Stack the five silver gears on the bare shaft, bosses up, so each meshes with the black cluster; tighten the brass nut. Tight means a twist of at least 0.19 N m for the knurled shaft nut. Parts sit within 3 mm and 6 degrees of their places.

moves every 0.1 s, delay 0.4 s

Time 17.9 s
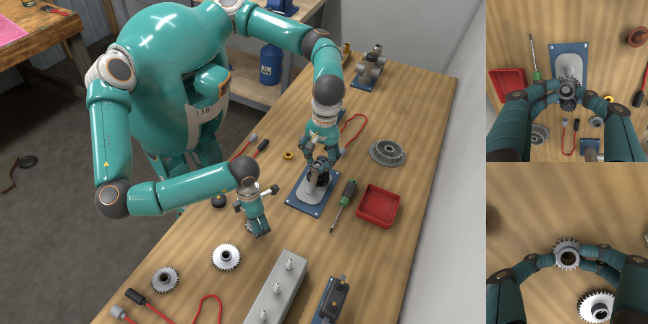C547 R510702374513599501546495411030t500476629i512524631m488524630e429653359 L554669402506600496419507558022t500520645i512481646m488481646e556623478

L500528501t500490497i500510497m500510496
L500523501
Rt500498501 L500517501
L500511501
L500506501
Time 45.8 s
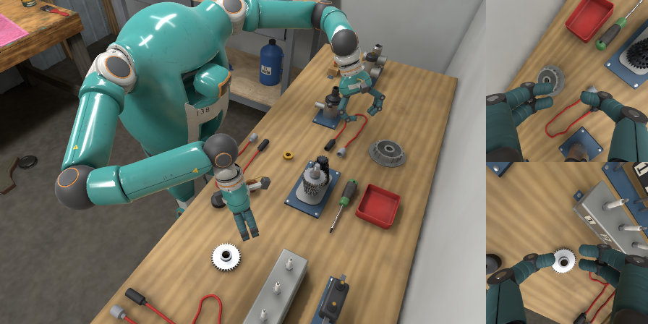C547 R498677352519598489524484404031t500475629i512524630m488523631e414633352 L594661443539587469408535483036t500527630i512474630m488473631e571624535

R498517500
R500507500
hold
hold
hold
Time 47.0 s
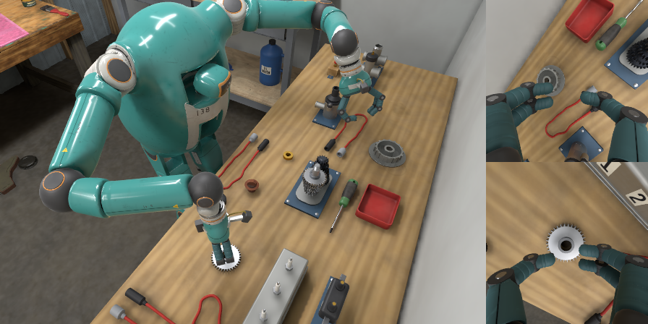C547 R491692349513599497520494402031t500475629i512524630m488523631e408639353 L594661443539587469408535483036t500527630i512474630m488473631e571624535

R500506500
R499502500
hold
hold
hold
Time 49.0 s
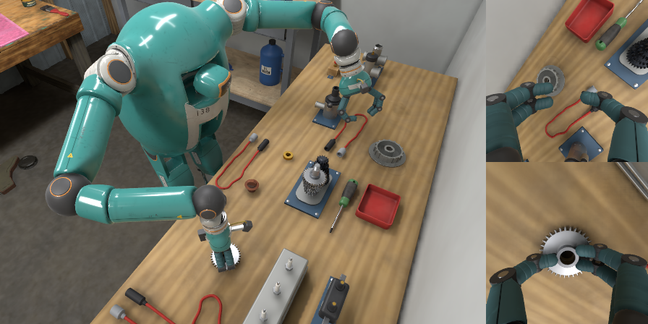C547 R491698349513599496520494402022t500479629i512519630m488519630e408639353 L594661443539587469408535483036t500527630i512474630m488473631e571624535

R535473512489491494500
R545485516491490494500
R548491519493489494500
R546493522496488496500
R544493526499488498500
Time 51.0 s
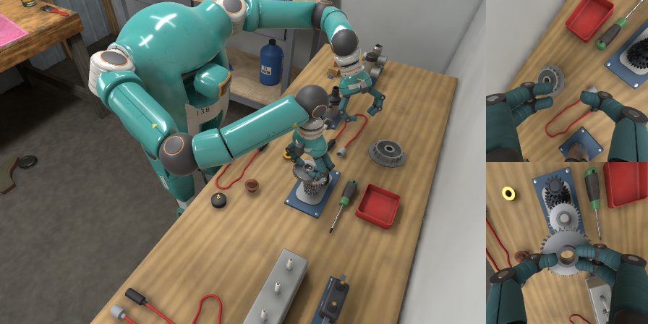C547 R545664392512599505573495432022t500479629i512519631m488519631e469627371 L594661443539587469408535483036t500527630i512474630m488473631e571624535

R515500516500505500500
R520502522500506500500
R520505522500505500500
R512509514500503500500
R504512504
R500514500
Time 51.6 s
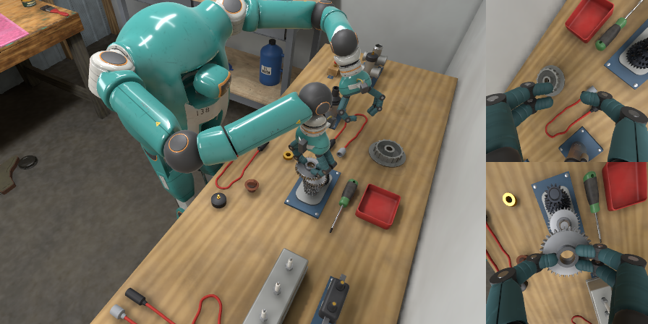C547 R549664397512599505569495428022t500479629i512519631m488519631e474627375 L594661443539587469408535483036t500527630i512474630m488473631e571624535

R499513500
R499511500
R500509500
R500510500
R499510500
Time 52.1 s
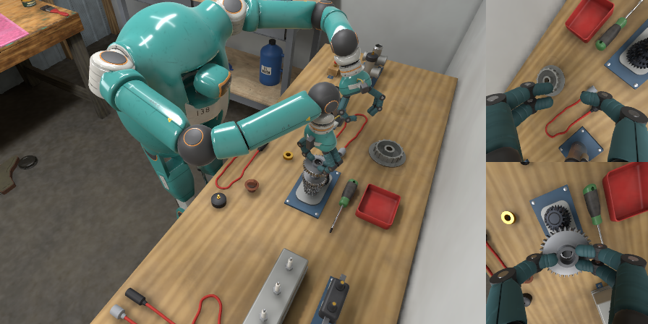C547 R554671402512599504567495426022t500479629i512519631m488519631e476631379 L594661443539587469408535483036t500527630i512474630m488473631e571624535

R499505500
hold
hold
R499500500t500505498i500495498m500495498 L492504495501499502500
R499499500t500499500i500499500m500499500 L483508490502497504500
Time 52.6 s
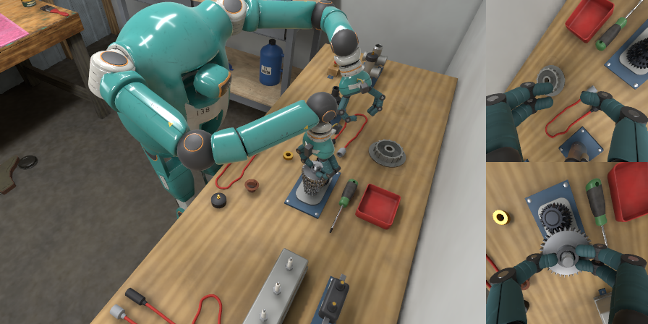C547 R554676402513599504567495426022t500479629i512519631m488519631e476633379 L594661443539587469408535483036t500527630i512474630m488473631e571624535

R499498500t500498500i500501500m500501500 L472513487501496506500
R499495500t500497500i500503500m500503500 L464516486500494508500
R499488500t500496500i500504500m500505500 L458517490500493509500
R500479499t500493500i500508500m500509500 L455516494499492509500
R498466497499503499500e500480495 L454516499500491510500
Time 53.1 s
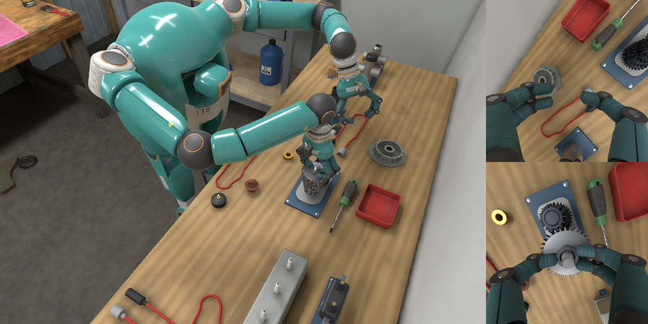C547 R554676402513599504567495426024t500478629i512520631m488519631e476633379 L589664440536589471407532481036t500527630i512474630m488473631e571626529

R494458492498506497500e495477490 L454516502502490511500
R484467478497509495500e481487480 L455513504505490511500
R475483465496512493500e468498472 L457511506507490512500
R471497458496514492500e460506469 L461512507510491511500
R471501458495515491500 L465513508511492511500e497499482
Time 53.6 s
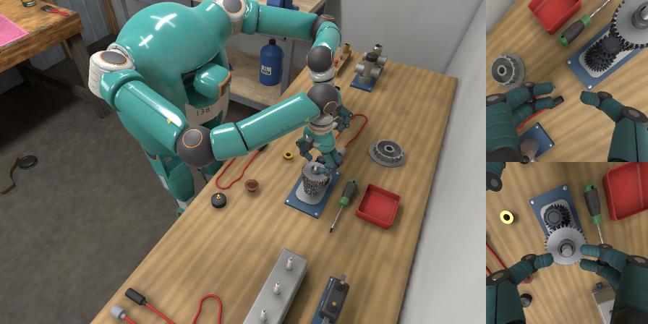C547 R553664401514599503564493424039t500471629i512528631m488527631e475626376 L565673436524594475407515466036t500527630i512474630m488473631e570634520

R472504460495516491500 L475520507511494510500e498500486
R472503460495516491500 L485527504510495509500
R471506459495515492500 L493527502
R471503458495515492500 L498519500
R471504459496514493500 L500511500500500500500
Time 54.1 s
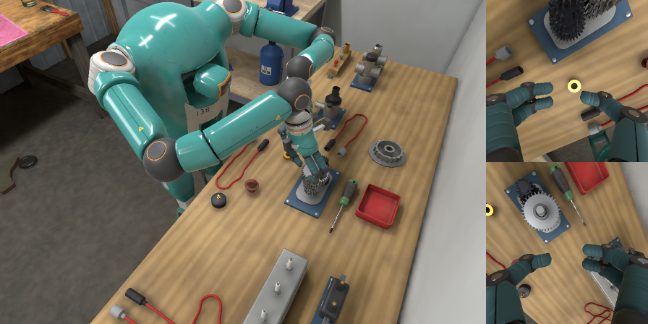C547 R540658381528595490542478412041t500470629i512529631m488529631e454628361 L543681440507599493412503452036t500527630i512474630m488473631e568636511

R473504462496512494500
R479503470497508495500 L500500500
R487502480498505497500
R493501489
hold
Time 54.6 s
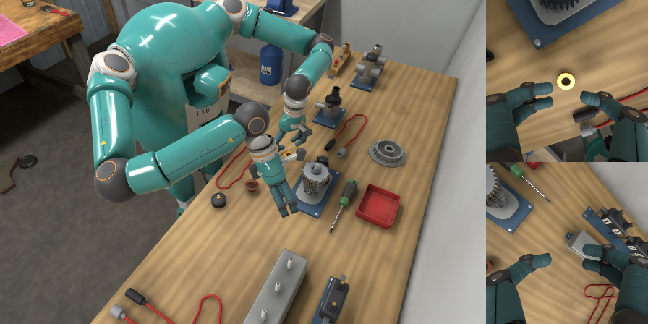C547 R524660357538589473511467406041t500470629i512529631m488529631e432631353 L540691441500600500414500449036t500527630i512474630m488473631e567641510

hold
hold
hold
L500508500
L501517500
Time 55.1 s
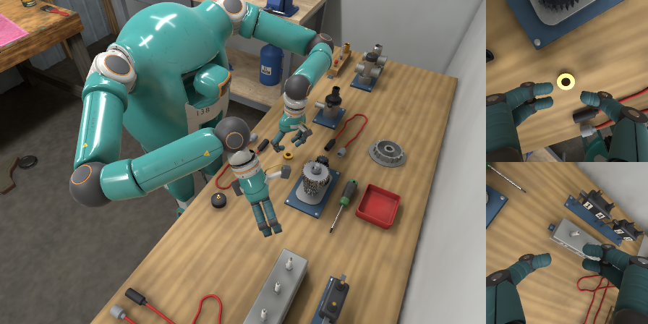C547 R519661349539587469504464407041t500470629i512529631m488529631e426631352 L540691441500600500414500449036t500527630i512474630m488473631e567641510

L500524500
L500525500
L500520500
L500513500
R500500500 L500507500
hold
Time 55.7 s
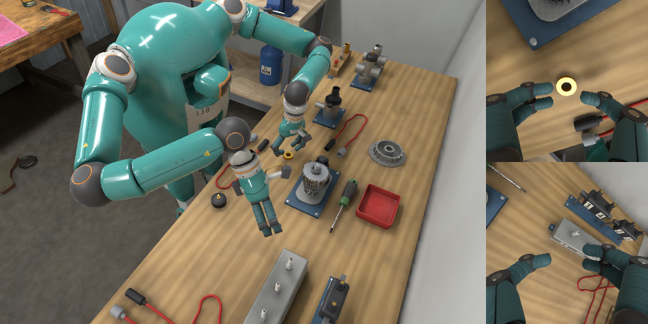C547 R520661350539587469504464407041t500470629i512529631m488529631e426631352 L540699441500600500414500449036t500527630i512474630m488473631e566646511

hold
hold
hold
Lt500496500i500505500m500505500
hold
Lm500505500
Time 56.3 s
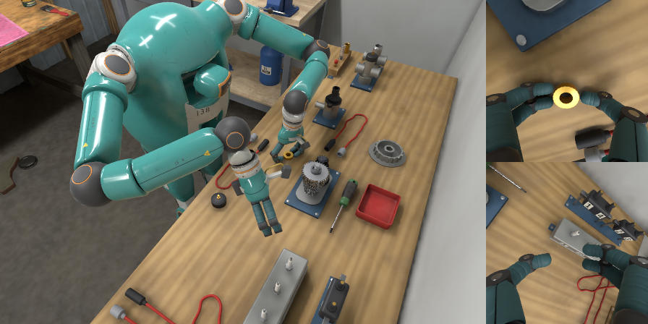C547 R520661350539587469504464407041t500470629i512529631m488529631e426631352 L540704441501600500414501449036t500527630i512474630m488474630e565648511

Lt500497500i500505500m500505500
Lt500502500i500499500m500505500
Li500499500m500505500
Lt500499499i500501500m500501500
Lt500495498i500504499m500501499
Lt500493497i500506498m500502498
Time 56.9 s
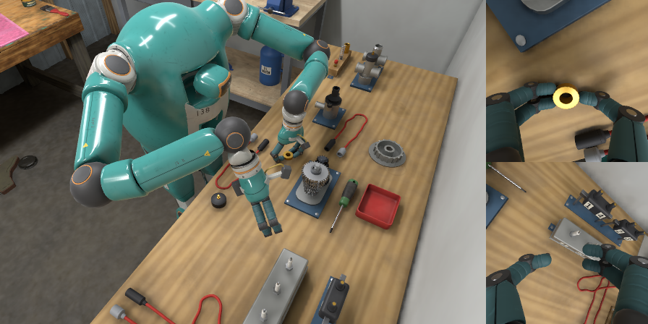C547 R520661350539587469504464407041t500470629i512529631m488529631e426632352 L540704440500600500414500449028t500524630i512478630m488479631e565648511

Lt500495498i500504499
L500494500i500504499m500503499
L500483500t500496499
L501470499497498499500m500504499
L500457498493495497500t500495499i500505499
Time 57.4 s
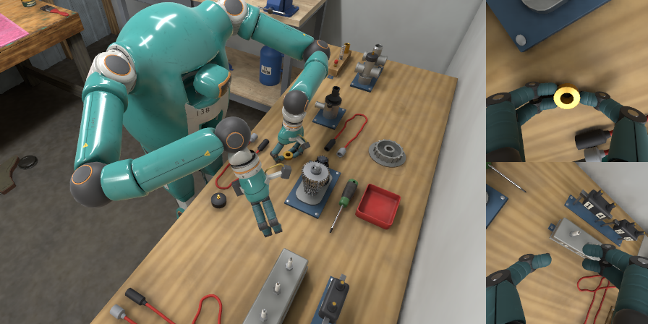C547 R520661350539587469504464407041t500470629i512529631m488529631e426632352 L540704441501600500414501449026t500523629i512479630m488481630e565648511

L500451493491492496500t500494498i500505498
L501452485491489496500i500506498m500505498
L502457475493487498500t500494497
L503464464497487501500
L503474457502488504500e491475459
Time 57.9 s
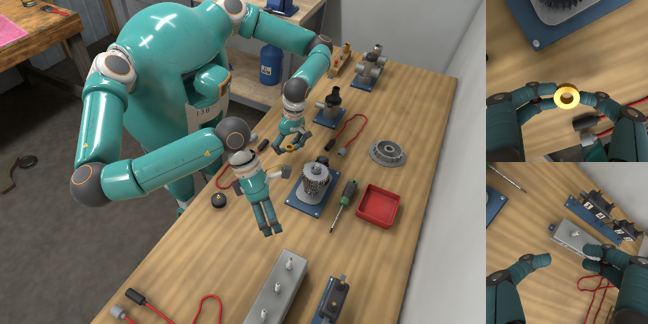C547 R520661350539587469504464407041t500470629i512529631m488529631e426631352 L540689440504600493417499445026t500523629i512480631m488481630e568639511

L503483455508490505500e486474453
L503489462509493505500e483478457
L502495474508496504500e486481469
L502497486505497502500e492485484
hold
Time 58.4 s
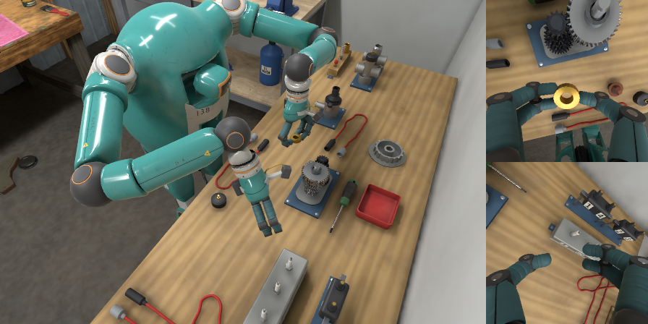C547 R520661350539587468504464407041t500470629i512529631m488529631e426631352 L542669422505599489432496427025t500523629i512480631m488481630e565627493

L501500500
hold
hold
hold
L508500492
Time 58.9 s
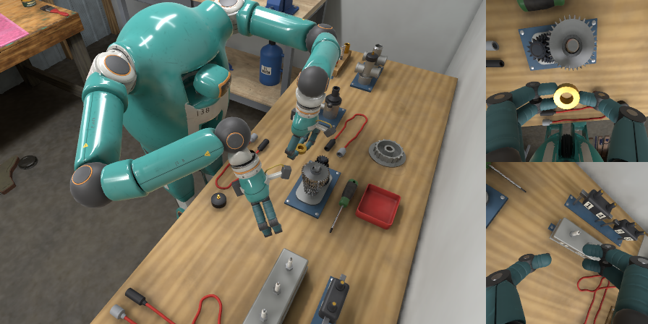C547 R520661350539587469504464407041t500470629i512529631m488529631e426632352 L543667413500600501437500423025t500523629i512480631m488481630e560621484

L516500484
L522500478
L523502476
L517505483
L509509492
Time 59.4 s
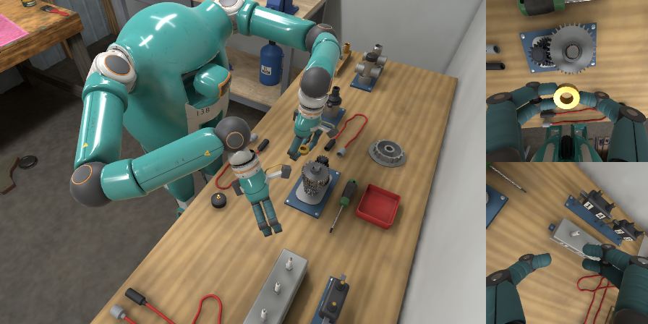C547 R520661350539587468504464407041t500470629i512529631m488529631e426632352 L546667409500600500437500423025t500523629i512480631m488481630e559620482

L503511498
L500510500
L500506500
L500502500
hold
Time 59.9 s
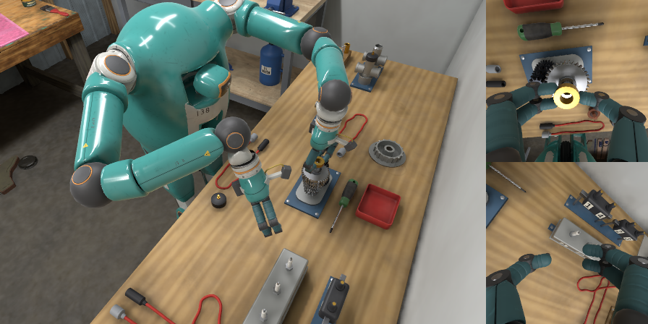C547 R520661350539587469504464407041t500470629i512529631m488529631e426632352 L554671402500600500437500423025t500523629i512480630m488481630e555621476

hold
L500499501499522500500t500493498i500507497
L500499501499544500500m500505498
L500500501500552500500
L500500501500553500500t500492497
L501500501500552500500
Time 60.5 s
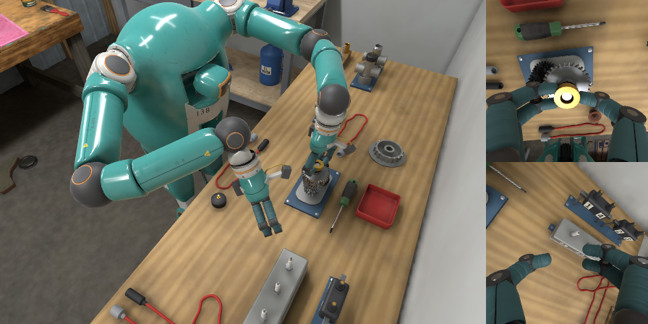C547 R520661349539587469504464407041t500470629i512529631m488529631e426632352 L554672402500600500433500426025t500523629i512480630m488482630e556621476

L501500500500553500500
L501500500500552500500
L500500500500552500500
L500500500500553500500
L500500500500552500500
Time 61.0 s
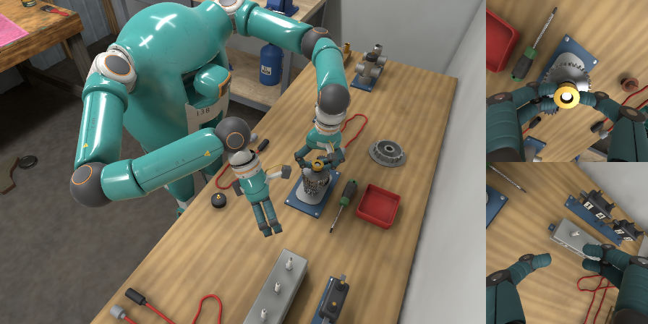C547 R520661349539587469504464407041t500470629i512529631m488529631e426632352 L554672402500600500401500514025t500523630i512480630m488482630e556620476

L500500500500552500500
L500500500500549500500
L500500500500531500500
hold
hold
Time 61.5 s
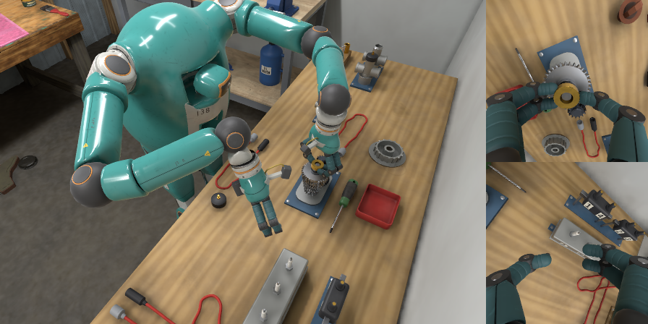C547 R520661349539587469504464407041t500470629i512529631m488529631e426632352 L554672402501600500457500590025t500522630i512480630m488481630e556619476

hold
L498499500500498500500t500497498i500504498m500503499
L497499500500494500500t500500501i500501500m500501500
L497499500500477500500t500502500i500499500m500499500
L498499500500458500500t500503500i500497500m500497500
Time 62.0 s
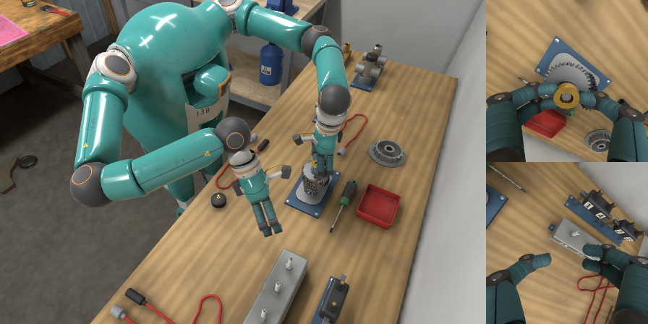C547 R520661350539587469504464407041t500470629i512529631m488529631e426632352 L554672402501600500493500600025t500522630i512480630m488481630e555619476

L499500500500449500500e499505500
L500500500500449500500
L500500500500449500500
L500500500500449500500i500499500m500501499
L500500500500449500500
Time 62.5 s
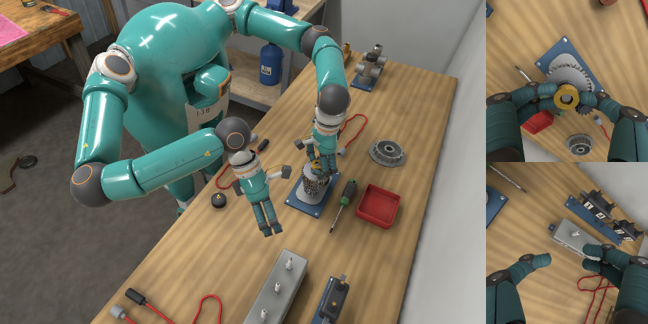C547 R519661349539587469504464407041t500470629i512529631m488529631e426631352 L554672402500600500450500587030t500525630i512478631m488478631e555620476

L500500500500448500500
L500500500500448500500
L500500500500449500500
L501500500500448499500
L501500500500448499500
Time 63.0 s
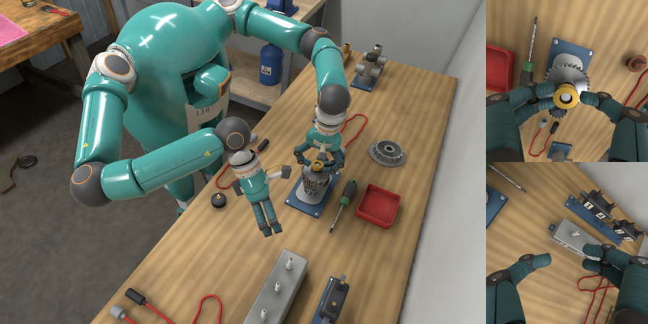C547 R520661350539587469504464407041t500470629i512529631m488529631e426631352 L554672402500600500400500508032t500526630i512476631m488478630e555620476

L500500500500449500500m500499500
L500500500500448501500t500499500e499505499
L500500500500448500500
L500500500501448500500m500499501
L500500501501449500500
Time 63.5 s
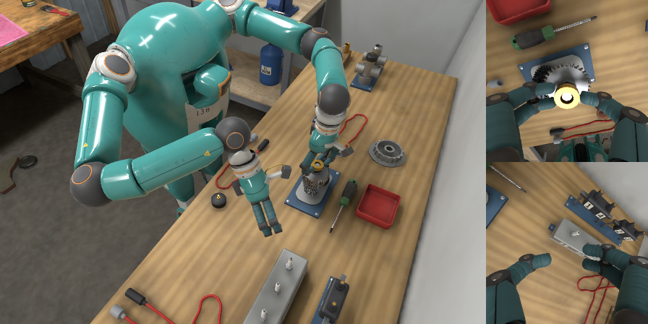C547 R520661350539587469504464407041t500470629i512529631m488529631e426631352 L554672402500600500446500416032t500526630i512476631m488478630e555621476

L500500501500448500500
L500500501500449500500
L500500501500449500500
L500500500500448500500
L500500500500448500500t500499499e499506499
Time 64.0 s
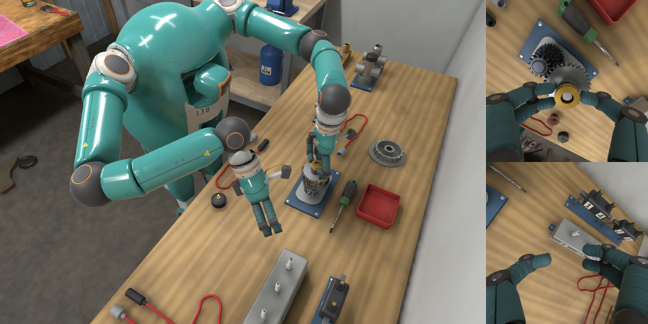C547 R520661349539587469504464407041t500470629i512529631m488529631e426631352 L554672402500600500531500405032t500526630i512476631m488476631e555622476

L500500501501449500500
L499500500500449500500
L499500500500449500500
L499500500500448500500t500499500
L500500500500449500500
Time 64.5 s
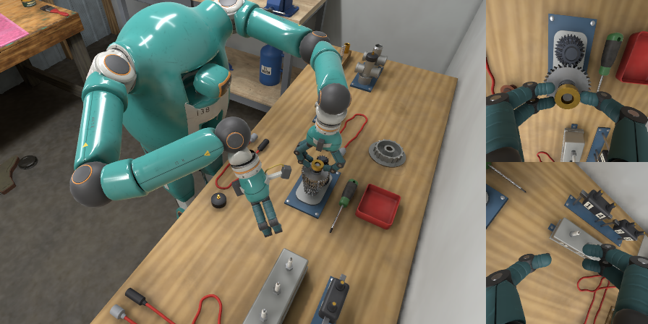C547 R520661350539587469504464407041t500470629i512529631m488529631e426631352 L554672402500600500596500473032t500526630i512476631m488476631e555624476

L499500500500449500500
L499500500500448500500
L500500499500452500500
L500500499501470500500
L500500500501489500500
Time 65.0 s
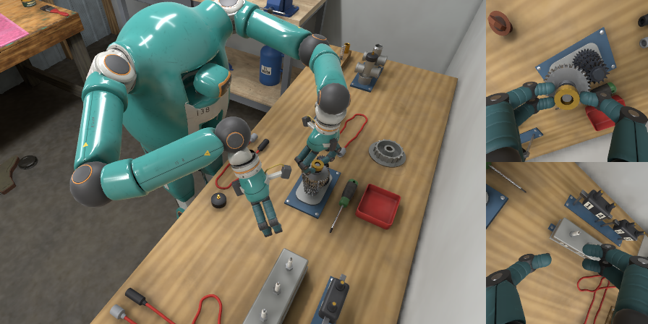C547 R520661350539587469504464407041t500470629i512529631m488529631e426631352 L554672402500600500577500564032t500525629i512476631m488476631e555626476

hold
Lt500501500
Lt500496500i500504500m500505500
L500500500500501500500t500495500i500505500
L500500500500503500500i500505500m500506500
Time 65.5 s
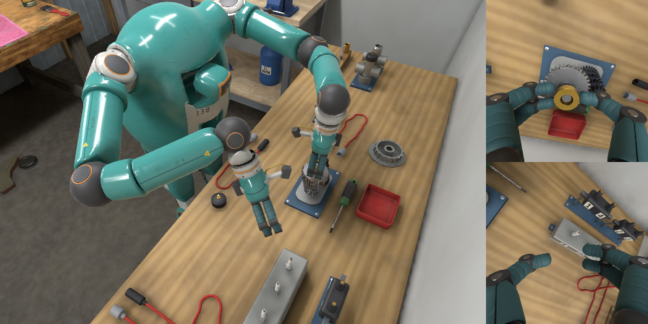C547 R520661350539587469504464407041t500470629i512529631m488529631e426631352 L554672402500600500530499595031t500525629i512476631m488476631e554626475

L500500500499508500500t500501500i500505500m500500499
L500500500500514500500t500500499i500501499m500502498
L500501500500530500500t500496497i500503498m500505497
L500501500500546500500t500493496i500504497m500507497
L500500501500553500500t500494498i500503499m500505499
L500500500500554500500i500503499
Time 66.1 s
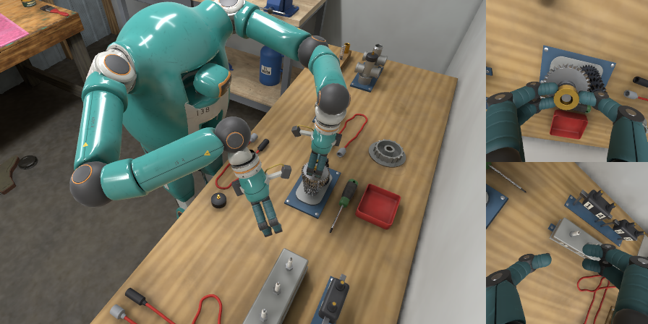C547 R520661350539587469504464407041t500470629i512529631m488529631e426631352 L554672402500600500542500591027t500524630i512481631m488478631e554626475

L500500500500554500500m500505498e501500500
L500500500500554500500t500494498i500504499
L500500500500554500500t500493497m500506497
L500500500500554500500t500492497i500505498m500506498
L499500500500555500500m500507498
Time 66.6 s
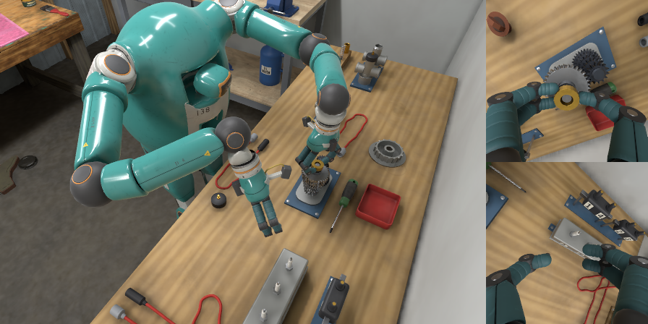C547 R520661350539587469504464407041t500470629i512529631m488529631e426631352 L554672402500600500596500528026t500523629i512481630m488479631e555625476

L499500500500555500500
L499500500500555501500
L499500500500554501500
L499500500500554500500
L498500500500555500500
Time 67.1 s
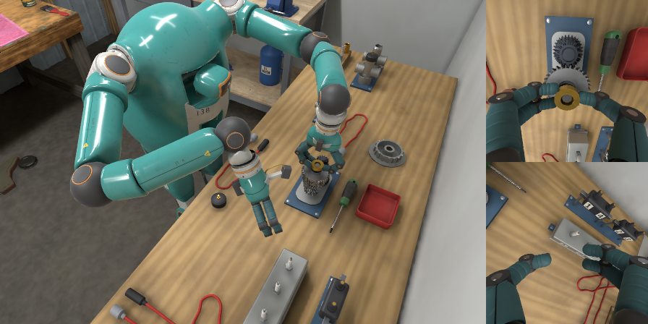C547 R520661349539587469504464407041t500470629i512529631m488529631e426631352 L554672402501600500574500433025t500523629i512482630m488480631e555623476

L498500500500555500500
L498500500499555500500
L498500501499554500500
L498500501500555500500
L498500501500555500500
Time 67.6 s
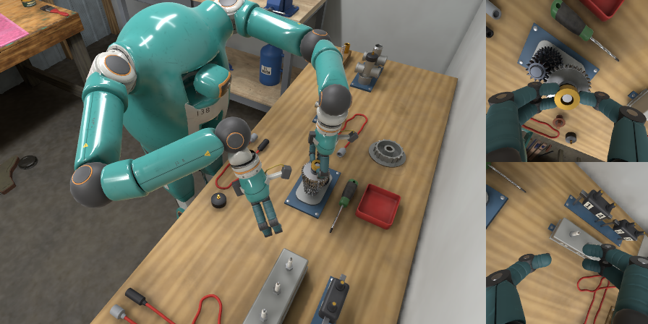C547 R520661349539587469504464407041t500470629i512529631m488529631e426631352 L554672402500600500480500402025t500523629i512482630m488480631e555621476

L498500501500554500500
L498500502500554500500
L499500502500554500500
L499500502500555500500
L499500502500555500500
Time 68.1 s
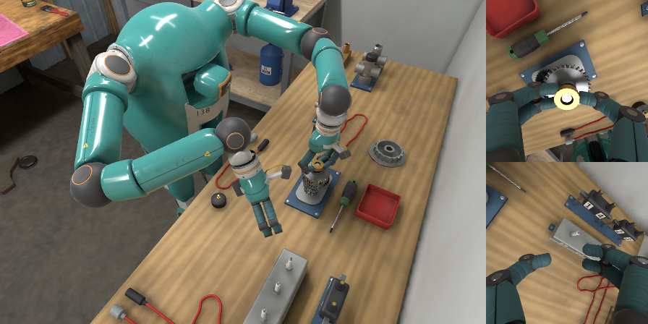C547 R520661349539587469504464407041t500470629i512529631m488529631e426632352 L554672401500600500406500467025t500523629i512481630m488480631e555620476

L499500502500554500500
L500500502500554500500
L500500502500555500500
L500500502500550500500e501503501
L500500501500531500500
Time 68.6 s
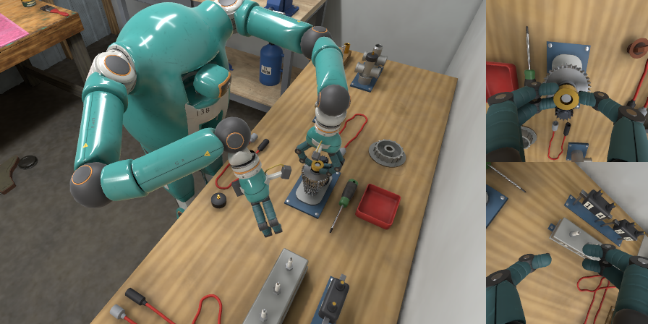C547 R520661349539587469504464407041t500470629i512529631m488529631e426631352 L554672401500600500423500564025t500522629i512481630m488479631e555619476

L500500501500511500500
hold
hold
L500500501500498500500t500496498i500503499m500504498
L500500501500493500500t500499500i500501500m500501500
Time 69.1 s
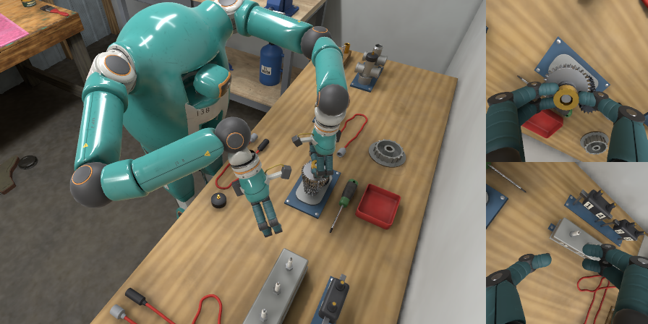C547 R520661350539587469504464407041t500470629i512529631m488529631e426632352 L554672402501600500491500600025t500522629i512481630m488479631e555620476

L500500500500475500500t500502500i500499500m500499500
L500500500500455500500t500503500i500497500m500498500
L501500500500446500500t500503500m500498500
L501500500500445500500i500498500
L501500500500445500500
